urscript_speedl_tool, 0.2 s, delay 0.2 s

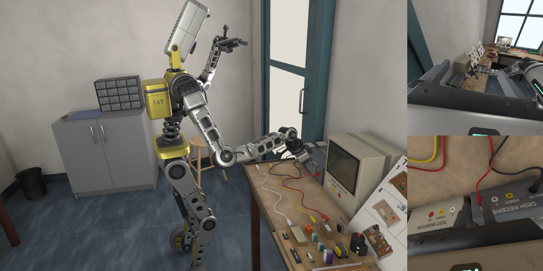R 419 590 974, 52 85 -1, 0 1 100, 28. L 166 79 1422, 36 12 -92, -93 16 -34, 110. Base. Camera 666, -3 37 93, 100 9 0

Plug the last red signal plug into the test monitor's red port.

speedl(in_tool([0.028, -0.164, -0.034, 0.35, -0.01, 0.56]), a=5) # right
rq_move(189) # right
speedl(in_tool([0.000, 0.000, 0.000, 0.00, 0.00, 0.00]), a=5) # left
rq_move(0) # left
set_base([0.000, 0.000, 0.00])
